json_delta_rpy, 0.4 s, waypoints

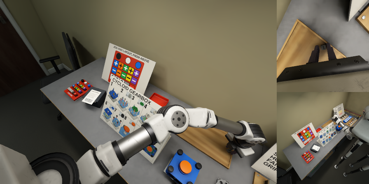R 835 -406 32, 15 -13 -98, -61 -79 1, 25. Base. Camera 336 -153 727, 53 42 -74, 64 -77 2

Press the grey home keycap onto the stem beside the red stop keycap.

{"arm": {"position": {"x": 7.5, "y": 9.9, "z": -9.9}, "rotation": {"roll": 0.1, "pitch": -0.1, "yaw": -0.5}}, "base": {"forward": 0.0, "left": 0.5, "turn_left": 0.0}}
